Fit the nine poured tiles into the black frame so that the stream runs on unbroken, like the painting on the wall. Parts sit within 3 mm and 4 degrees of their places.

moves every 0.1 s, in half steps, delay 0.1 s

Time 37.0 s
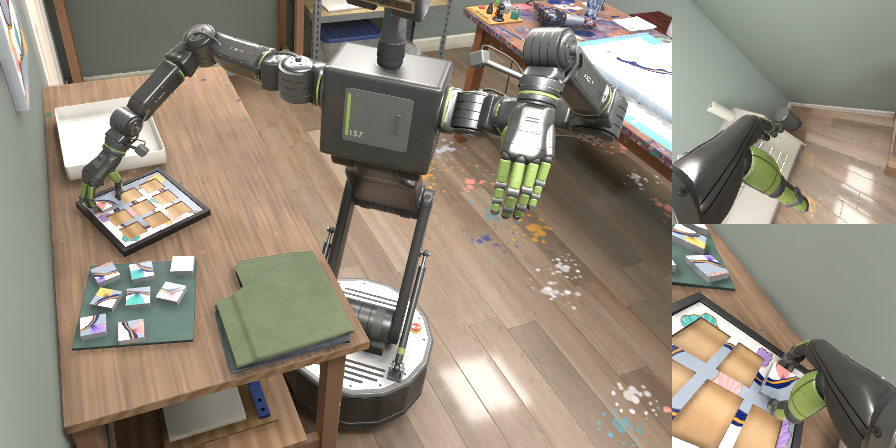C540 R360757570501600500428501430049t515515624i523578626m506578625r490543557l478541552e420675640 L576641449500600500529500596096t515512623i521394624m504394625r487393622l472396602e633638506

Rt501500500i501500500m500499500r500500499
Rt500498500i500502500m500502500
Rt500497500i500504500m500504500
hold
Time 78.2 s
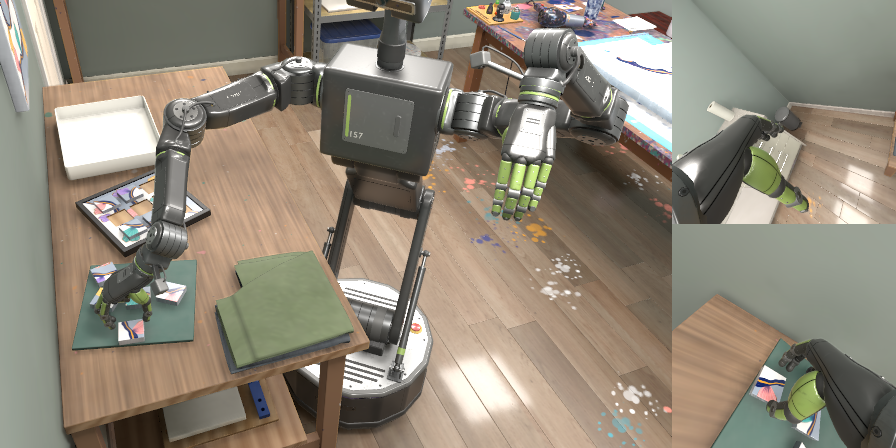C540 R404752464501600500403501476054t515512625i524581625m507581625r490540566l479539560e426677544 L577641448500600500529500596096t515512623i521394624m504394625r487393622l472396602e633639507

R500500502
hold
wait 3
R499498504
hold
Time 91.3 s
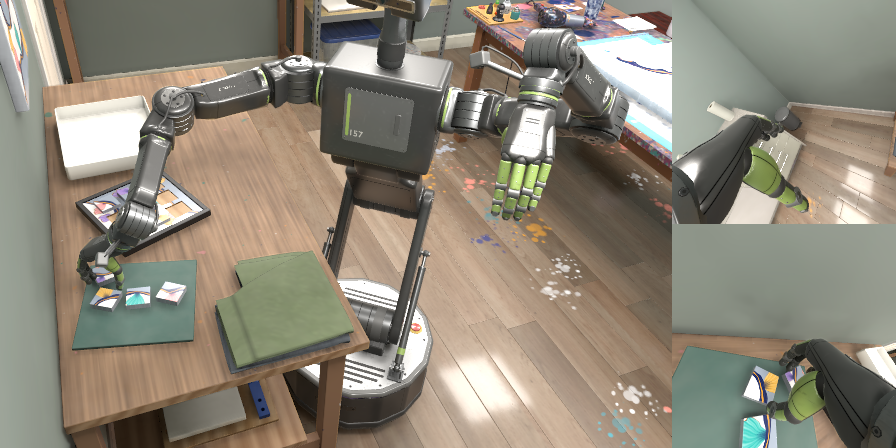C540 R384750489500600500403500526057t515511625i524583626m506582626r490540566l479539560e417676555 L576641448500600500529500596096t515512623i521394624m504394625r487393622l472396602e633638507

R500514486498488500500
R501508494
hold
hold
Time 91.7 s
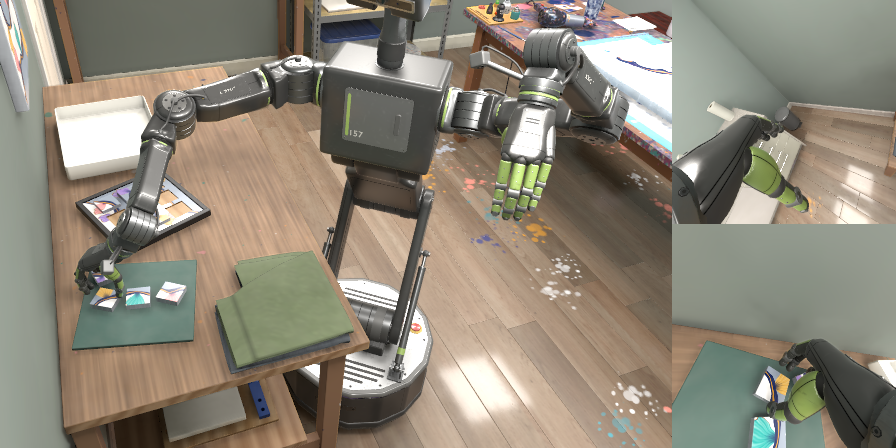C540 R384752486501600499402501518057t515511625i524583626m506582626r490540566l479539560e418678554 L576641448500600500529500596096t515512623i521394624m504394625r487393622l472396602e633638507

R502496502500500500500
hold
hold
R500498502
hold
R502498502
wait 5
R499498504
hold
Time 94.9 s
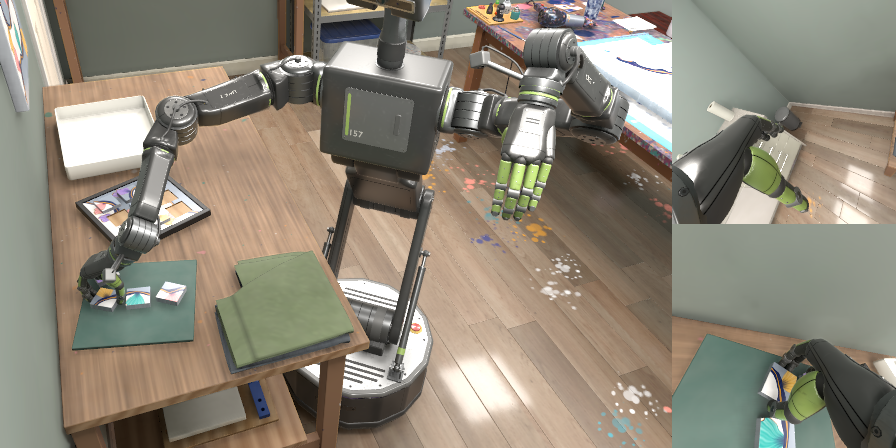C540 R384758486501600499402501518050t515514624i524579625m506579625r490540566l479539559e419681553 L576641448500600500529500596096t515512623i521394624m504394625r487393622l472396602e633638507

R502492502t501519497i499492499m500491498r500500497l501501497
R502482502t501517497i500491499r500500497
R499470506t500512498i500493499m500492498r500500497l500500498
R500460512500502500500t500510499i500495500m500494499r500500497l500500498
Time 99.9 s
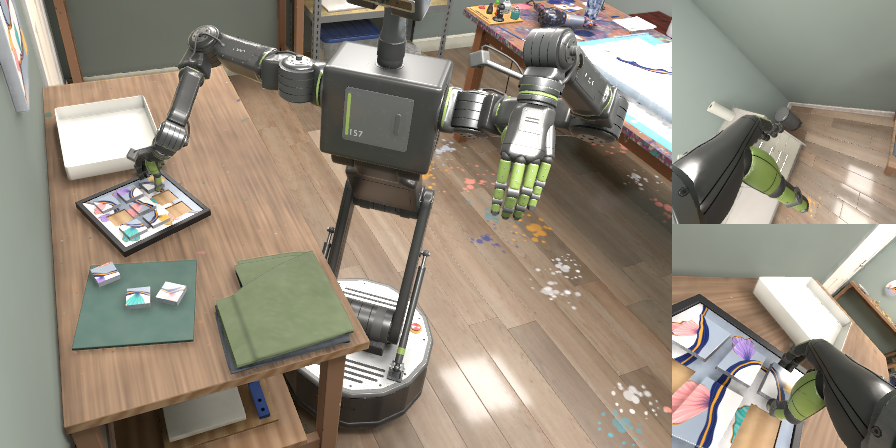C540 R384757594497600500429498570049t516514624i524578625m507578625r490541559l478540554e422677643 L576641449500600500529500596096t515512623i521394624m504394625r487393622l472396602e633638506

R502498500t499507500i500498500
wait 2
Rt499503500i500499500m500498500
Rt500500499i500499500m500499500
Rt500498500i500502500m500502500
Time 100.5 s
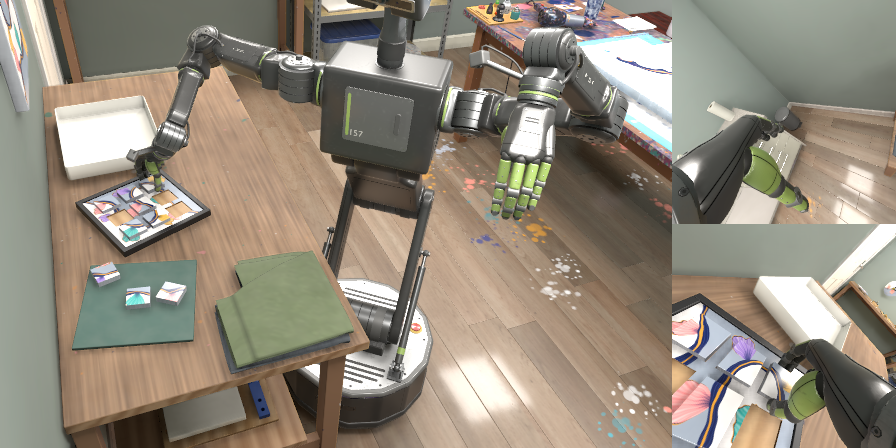C540 R384757594497600500429498570049t516514625i524578626m507578626r490541559l478540554e422677643 L576641449500600500529500596096t515512623i521394624m504394625r487393622l472396602e633638506

Rt500496500i500504500m500504500
hold
hold
hold
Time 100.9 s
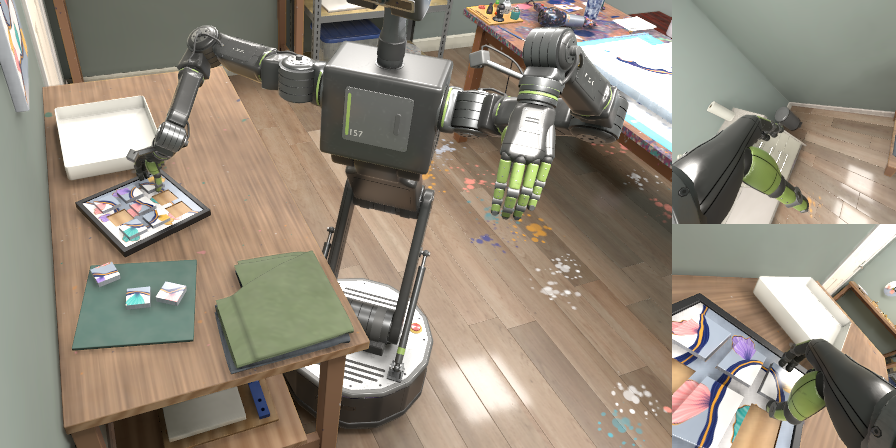C540 R384757594497600500429498570056t516511624i524582626m507582626r490541559l478540554e422677643 L576641449500600500529500596096t515512623i521394624m504394625r487393622l472396602e633638506

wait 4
R502496500t501498500
R502494500
R502490500t500501500m500501500r500500502l500500502
R500484500t499502500r500498503l501498503
R500478500r500498504
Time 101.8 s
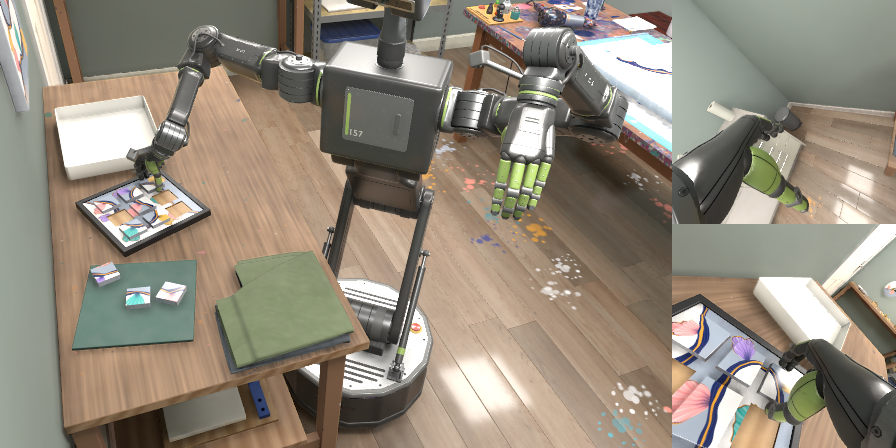C540 R384756594497600500429498570058t517509624i524582626m507582626r490541559l478540554e422677643 L576641449500600500529500596096t515512623i521394624m504394625r487393622l472396602e633638506

R502474498t499501500r500498503l501499503
R502468498r500500502e507506507
R505466480500496500500r500500502e500506500
R509472451500486500500l500500501e483500477
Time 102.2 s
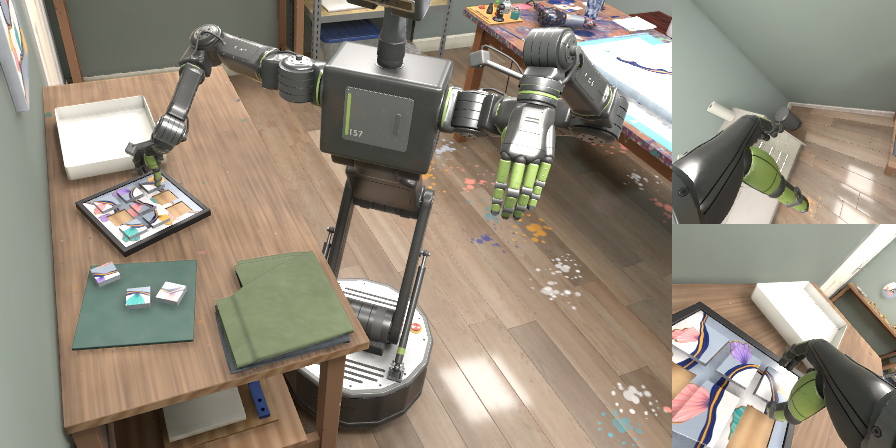C540 R384751594497600500429498570057t515511624i524582626m507583626r490539563l479539558e423677645 L576641449500600500529500596096t515512623i521394624m504394625r487393622l472396602e633638506

R515482421502478500500r500500502l500500501e466498453
R518490404502474498500r500501501e457498431
R520496388500472498500r500501501e455494421
R522498378500468498500e455492405
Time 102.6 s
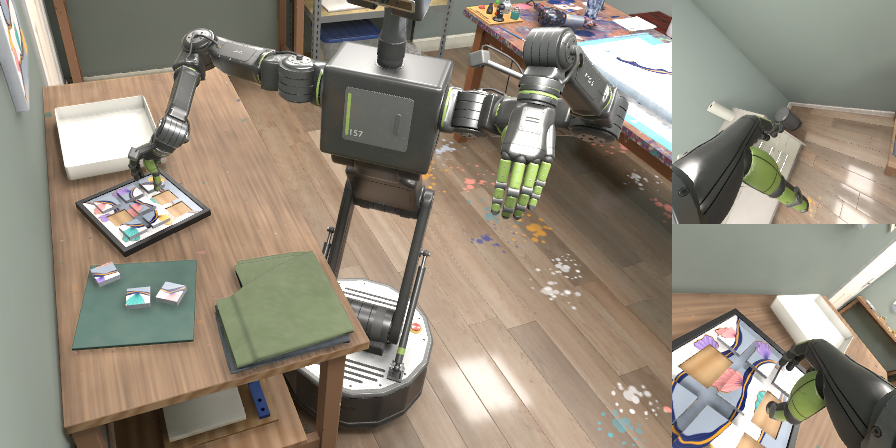C540 R386747579498600501420498560057t515511624i524582626m507583626r490540565l479539559e417677636 L576641449500600500529500596096t515512623i521394624m504394625r487393622l472396602e633638506

R523500372500466500500
R525500370498466500500
R525498372498466498500
R525498372500464498500
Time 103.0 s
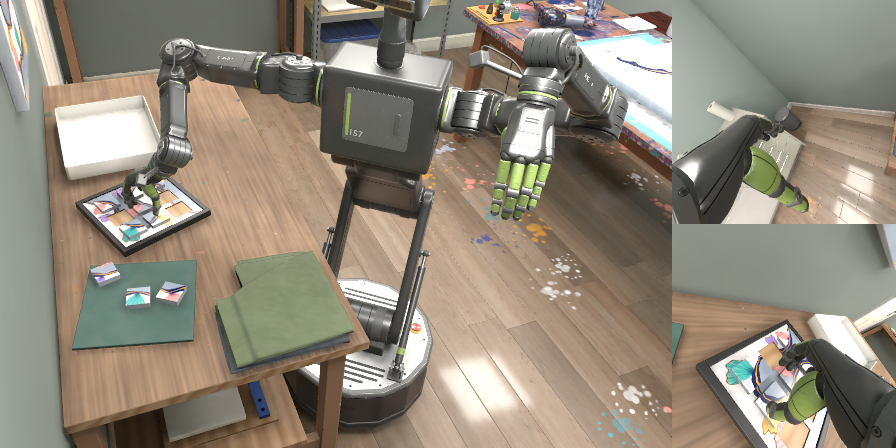C540 R391748551498600500408498538057t515511624i524582626m507583626r490540566l479539559e408675614 L576641448500600500529500596096t515512623i521394624m504394625r487393622l472396602e633638506

R525498372500464500500
R524498374498466500500
R524498376498466498500e506492402
R521498382498468500500e515492407
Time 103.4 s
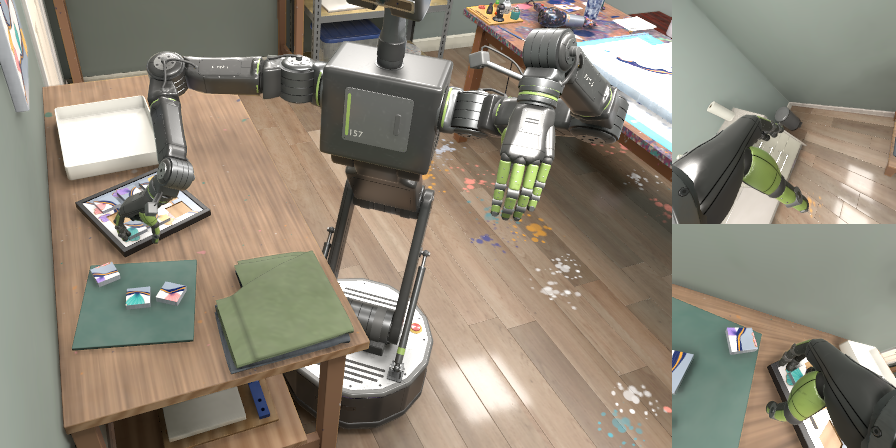C540 R395748523500600501401499513057t515511624i524582626m507583626r490540566l479539559e406674591 L576641448500600500529500596096t515512623i521394624m504394625r487393622l472396602e633638506

R520496392498470500500e516496417
R519500410498474500500e518502434
R515502423498480500500e518500442
R511508439498484500500
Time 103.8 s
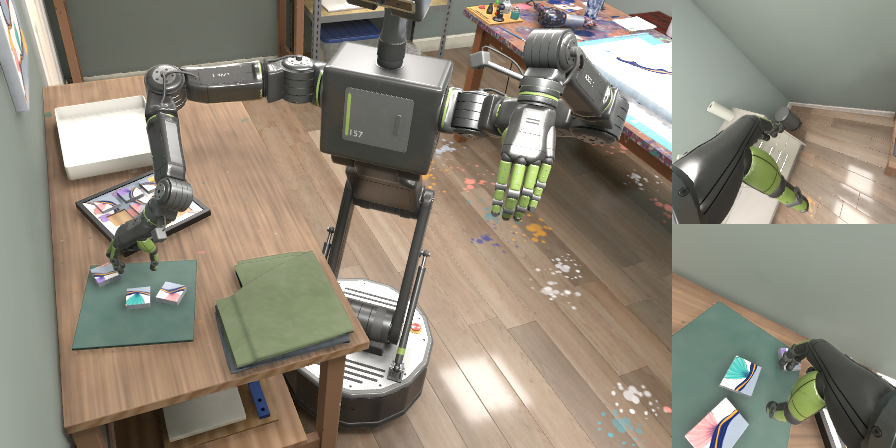C540 R399748499501600500400501491057t515511624i524582626m507583626r490540566l479539559e410673573 L576641448500600500529500596096t515512623i521394624m504394625r487393622l472396602e633638507

R509512455498488500500
R506516475500492500500
R502514488
R501506496498498500500
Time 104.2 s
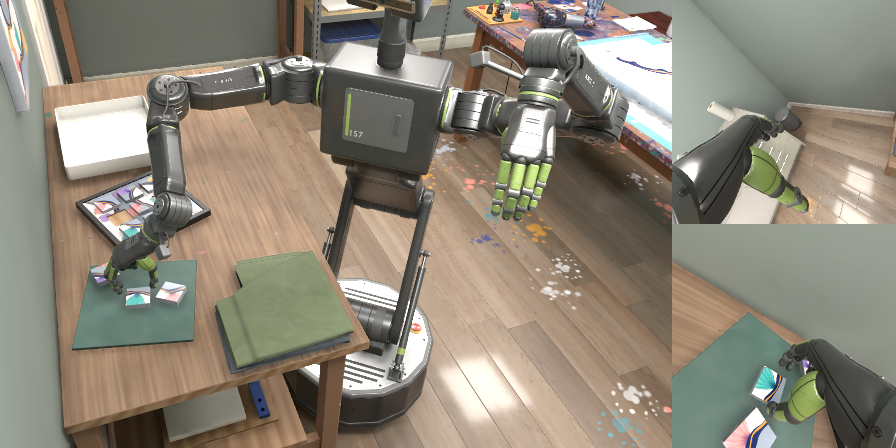C540 R401751489501600500402501481057t515511624i524582626m507583626r490540566l479539559e413674564 L576641448500600500529500596096t515512623i521394624m504394625r487393622l472396602e633638507

hold
R501496504
hold
hold
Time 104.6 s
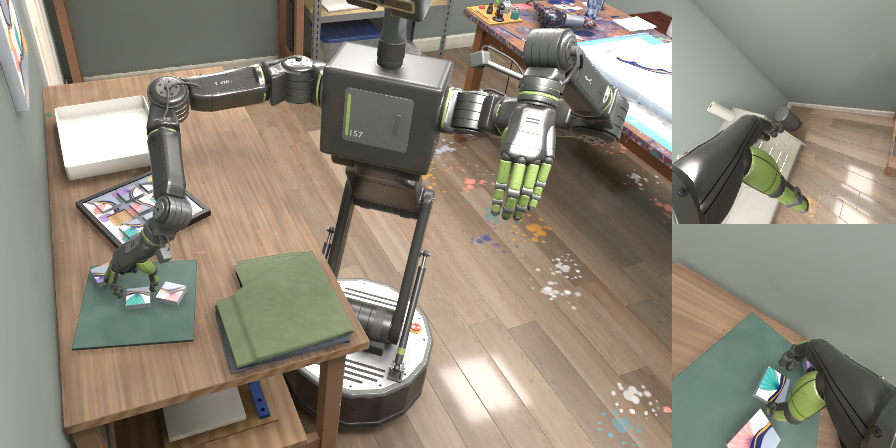C540 R401752488501600500402501480057t515511624i524582626m507583626r490540566l479539559e413675564 L576641448500600500529500596096t515512623i521394624m504394625r487393622l472396602e633638507

hold
hold
R499498504
hold
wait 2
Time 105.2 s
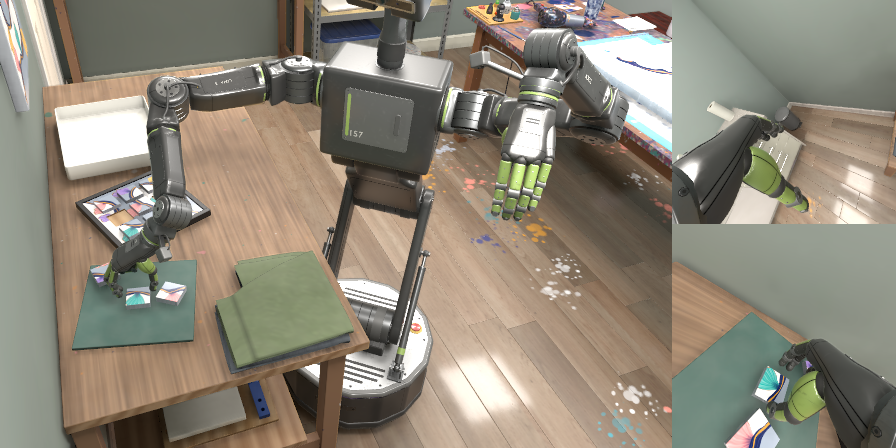C540 R401752488501600500402501480057t515511624i524582626m507583626r490540566l479539559e413675564 L576641448500600500529500596096t515512623i521394624m504394625r487393622l472396602e633638507

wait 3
R502504502
R502512502
R502520500
R502522500
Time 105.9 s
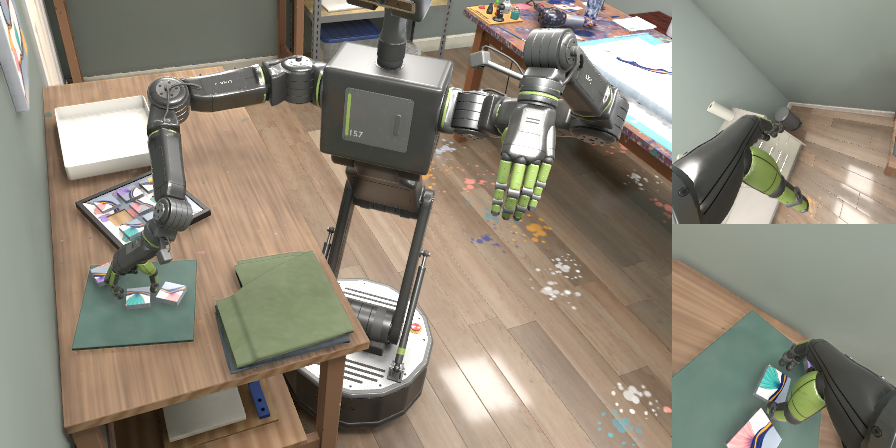C540 R401754488501600500402501480057t515511624i524582626m507583626r490540566l479539559e413675564 L576641448500600500529500596096t515512623i521394624m504394625r487393622l472396602e633638507

R502516502
R502510502
hold
hold
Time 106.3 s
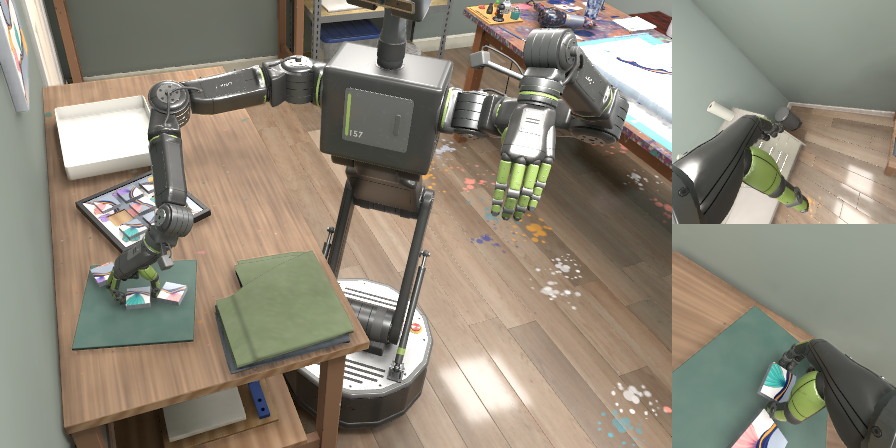C540 R401758488501600500402501480057t515511624i524582626m507583626r490540566l479539559e413677563 L576641448500600500529500596096t515512623i521394624m504394625r487393622l472396602e633638507

hold
Rt500504500i499498500m499498499
Rt501517498i499492499m499491498r500500498l500501499
Rt500505500i500498500m500497500r500500501l500501500
Rt501515498i500492499m500492499r500500498l500501499
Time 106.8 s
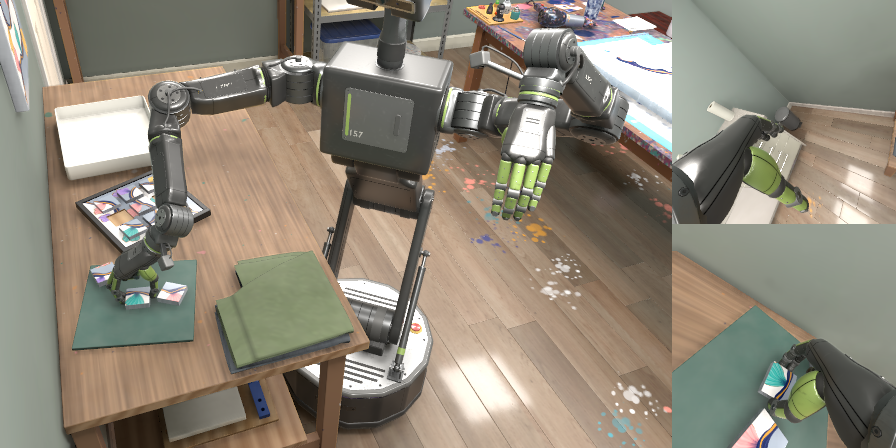C540 R401758488501600500402501480049t516516624i523580625m506580625r490540565l478539559e413677563 L576641448500600500529500596096t515512623i521394624m504394625r487393622l472396602e633638507

R502492502t501523495i499488498m500488497r500500497l501500497
R502484502t501521496l501501497
R499472504500502500500t501519497i499489499m500489498r500500497
R499458510t501515497i499492499m500491498r500500497l500500498
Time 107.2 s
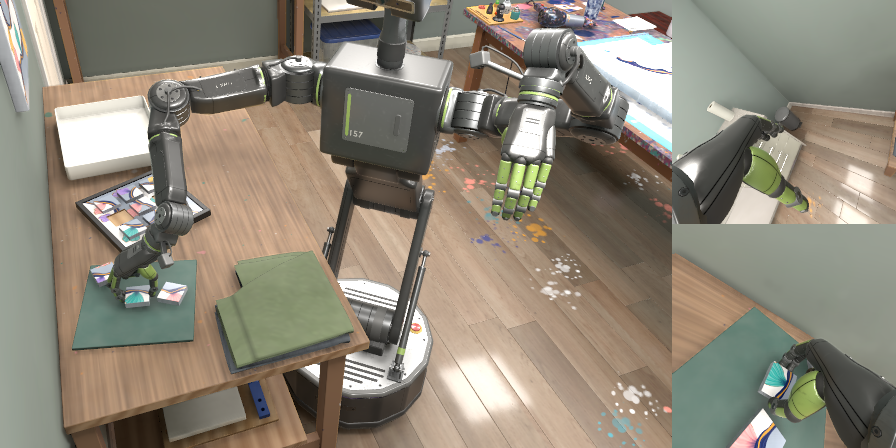C540 R401756488501600500402501480047t515517624i524579625m506579625r490540562l479540556e413677563 L576641448500600500529500596096t515512623i521394624m504394625r487393622l472396602e633638507

R492454527500508500500t500512498i500494499m500493499l500500498
R484464556500520500500t500509499i500495500m500495499r500500497l500500498
R476478579500528500500t500507499i500497500m500496499l500501498
R472488599502534500500r500501498l500501498
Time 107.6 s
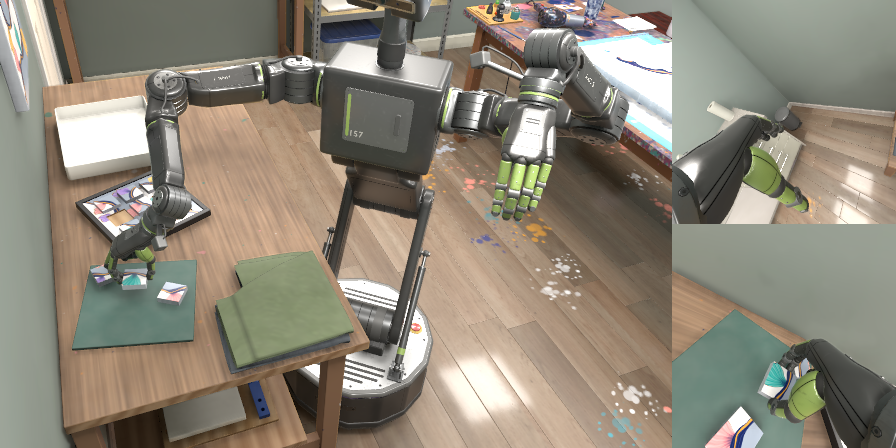C540 R399748497501600499400501491048t515516624i524579625m507579625r490540559l478540553e411673569 L577641448500600500529500596096t515512623i521394624m504394625r487393622l472396602e633638507

R472494613502538500500t500506500m500496500
R474496626500540500500t501508500r500502500
R479498632500542500500t501509499r500502499
R487496633500542500500
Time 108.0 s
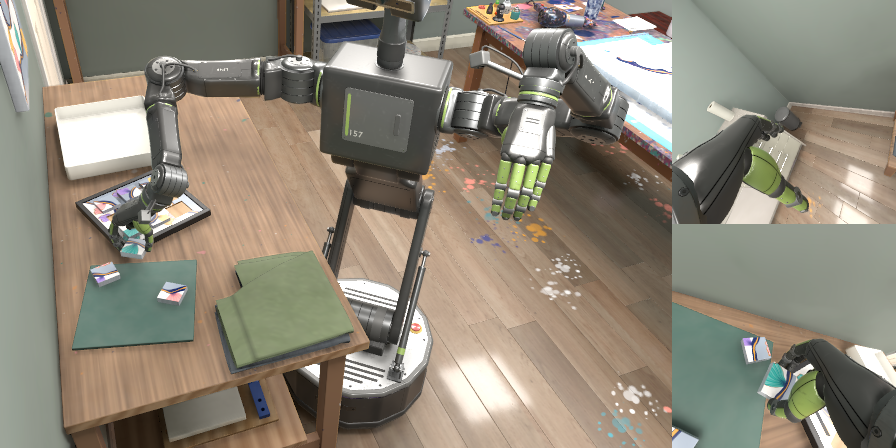C540 R393747522500600499402501519049t515515625i524579625m507579626r490542558l478541552e407673586 L576641448500600500529500596096t515512623i521394624m504394625r487393622l472396602e633638507

R492496636502542500500t500507499
R499498635502540500500
R503498630502538500500r499500501l501500501
R508498626500536498500t500506500
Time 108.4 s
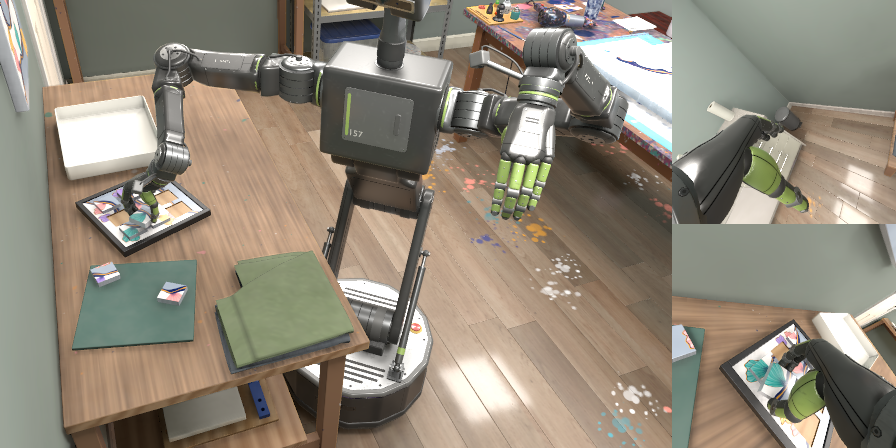C540 R392747550500600499412500548049t515515624i524579625m507579626r490543557l478541552e407675608 L576641448500600500529500596096t515512623i521394624m504394625r487393622l472396602e633638506

R512498615500532498500r500499501e529508593
R511502603502528500500e531510579
R510508584502524500500e527510563
R509516566500518500500t501506499i500498500m499497499r500500501l500499501e524506546
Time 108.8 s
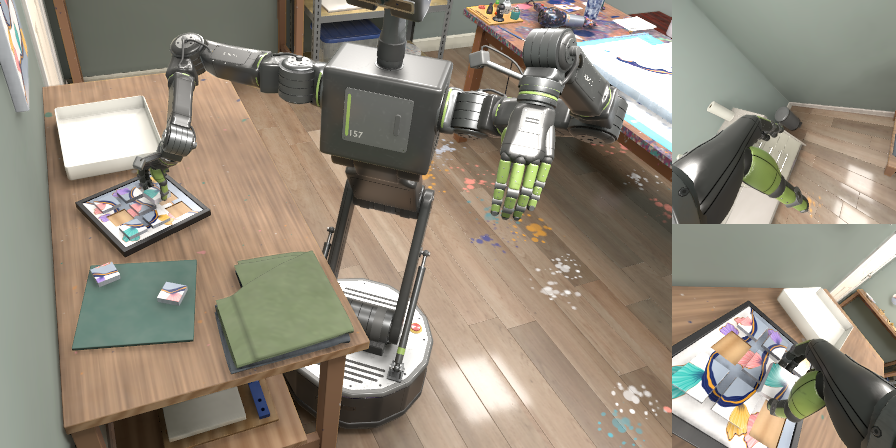C540 R394747574500600499425500566049t515515625i524579625m507579626r490542558l479541553e413676628 L576640449500600500529500596096t515512623i521394624m504394625r487393622l472396602e633639506

R506522543500512500500
R505524523
R503520508502502500500t500507499i499497500
Rt500509499i499496500m500496499r500500499
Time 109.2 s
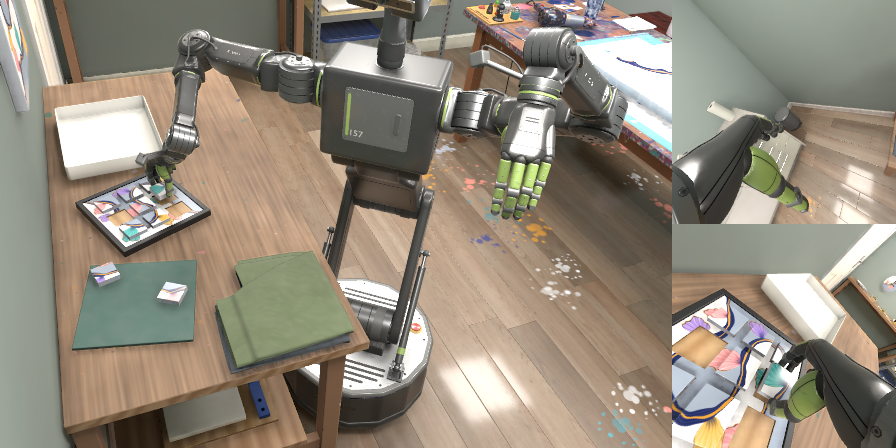C540 R395753582500600499431500572049t516515624i524579626m506579625r490542559l478540554e417677635 L576641449500600500529500596096t515512623i521394624m504394625r487393622l472396602e633638506

Rt500510499m500495499r500500498l500501499
Ri500495499r500501498l500501498
Rt500509499r500501498
Rt500508499i500496499
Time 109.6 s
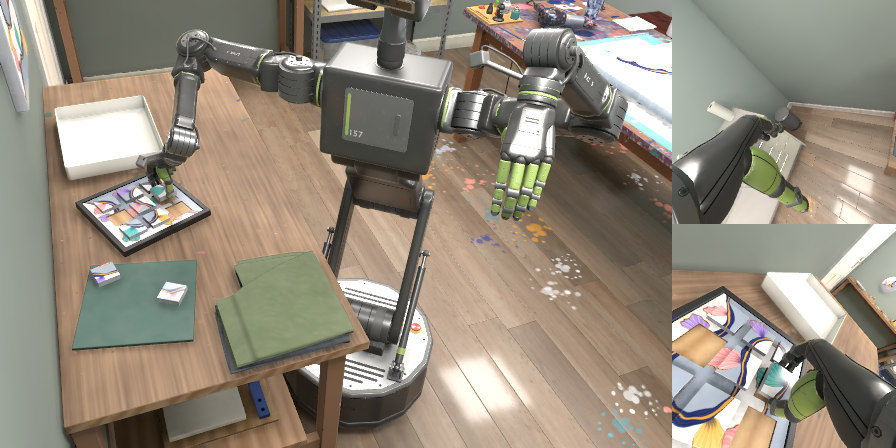C540 R395753582500600500431500572048t516515624i523579625m506579625r490542557l478541552e416677634 L576641448500600500529500596096t515512623i521394624m504394625r487393622l472396602e633638506

Rm500496499
R502498498
hold
Rt500509499
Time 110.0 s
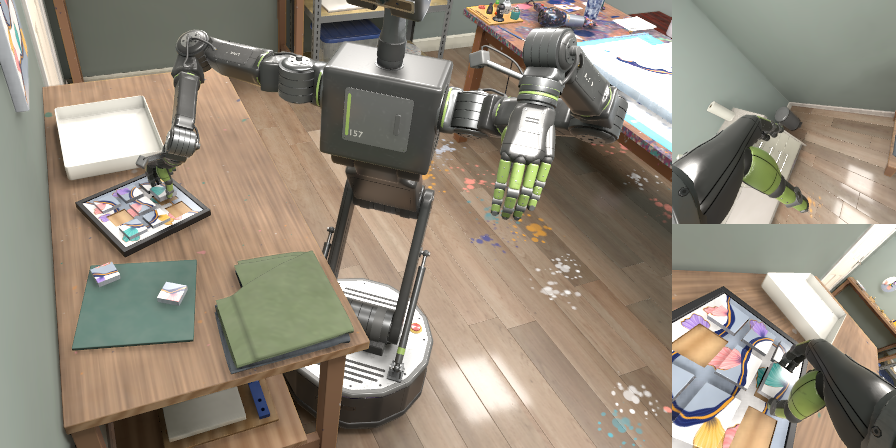C540 R395753582500600500431500572048t516515624i524579625m506579625r490543557l478541552e416677634 L576641448500600500529500596096t515512623i521394624m504394625r487393622l472396602e633638506

hold
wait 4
R502506500494498497500
R504514501490496497500
R504514501492496499500
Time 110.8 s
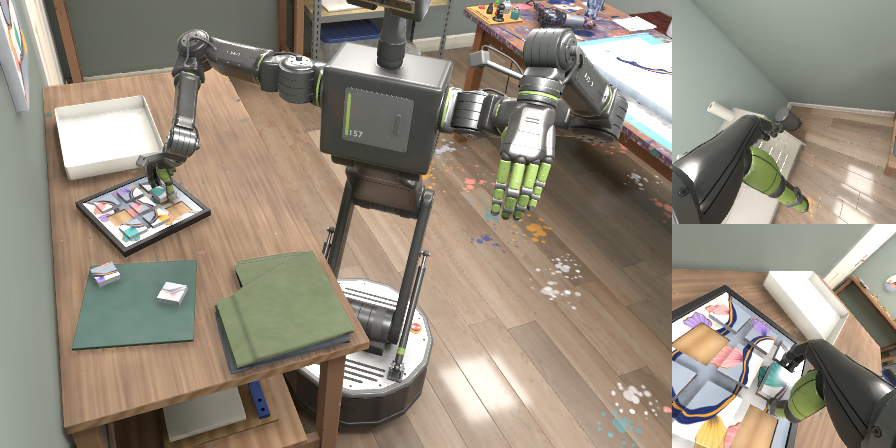C540 R395754582501600497430503571048t516515624i524579625m506579625r490543557l478541552e416677634 L576641448500600500529500596096t515512623i521394624m504394625r487393622l472396602e633638506

R502508500
R501502504
R501500506
R501500504504500499500
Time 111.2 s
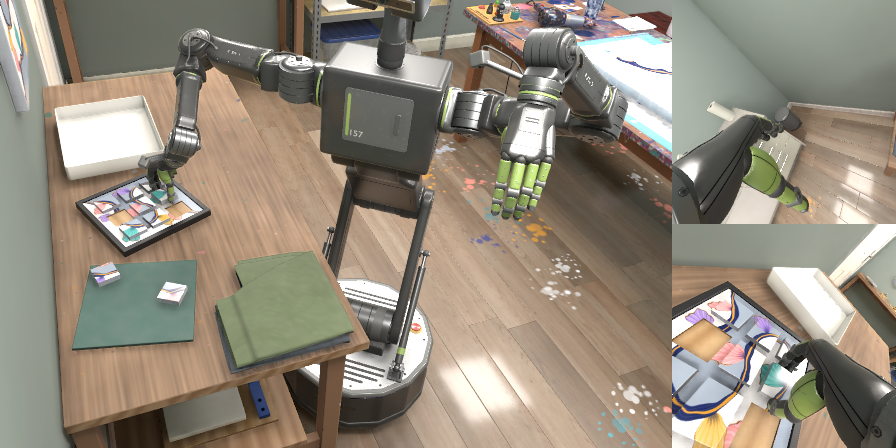C540 R396756582501600495429504570048t516515624i524579625m506578625r490543557l478541552e417677636 L576641448500600500529500596096t515512623i521394624m504394625r487393622l472396602e633638506

R502502502508500499500
R500504498510500501500
R500504498508500501500
hold
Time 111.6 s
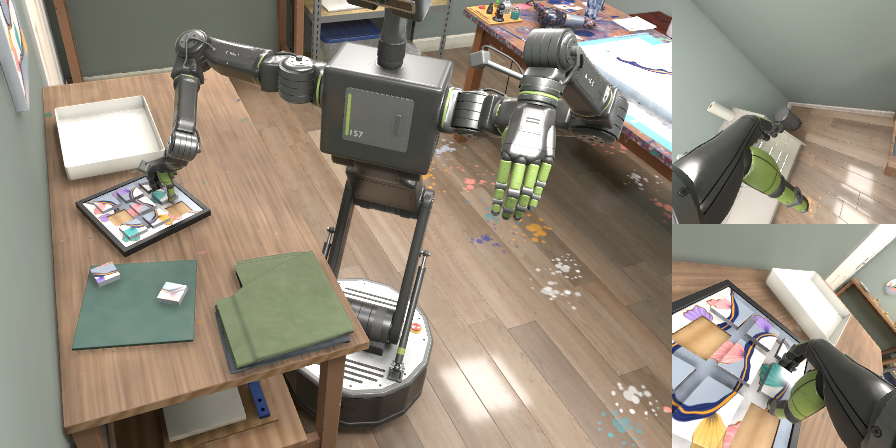C540 R396757582501600501429500570048t516515624i524578625m506578625r490543557l478541552e415676633 L577641448500600500529500596096t515512623i521394624m504394625r487393622l472396602e633638506

R500502500t499510499i500496500m501496499r499500499l500501499
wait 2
Rt499509499
hold
Rt499507499i500498500m500498500
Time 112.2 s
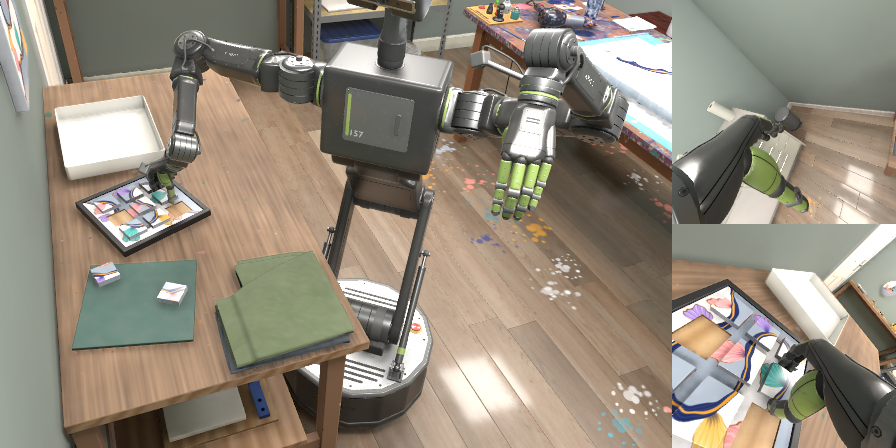C540 R396757582501600502429499570048t516515624i524578625m506578625r489543556l478542551e415676631 L577641448500600500529500596096t515512623i521394624m504394625r487393622l472396602e633638506

Rt500502500i500499500m500499500
Rt500499500i500501500m500501500
Rt500498500i500503500m500503500
Ri500502500
R502500500
